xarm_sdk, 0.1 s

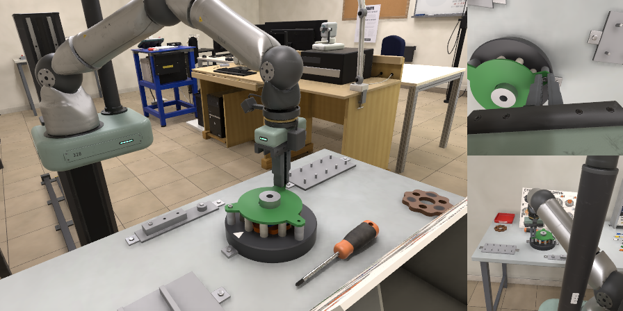R 637 281 79, 0 0 -100, -21 98 0, 7. Base. Camera 1055 -118 389, -76 51 -40, 58 81 -6
arm.set_servo_cartesian([636.8, 281.0, 78.6, 179.8, 0.2, -168.1])
arm.set_gripper_position(57)
base.move(0.0, 0.0, 0.0)

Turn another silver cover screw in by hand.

arm.set_servo_cartesian([635.9, 280.9, 78.6, 179.8, 0.0, -167.9])
arm.set_gripper_position(173)
base.move(-0.1, 0.0, 0.0)
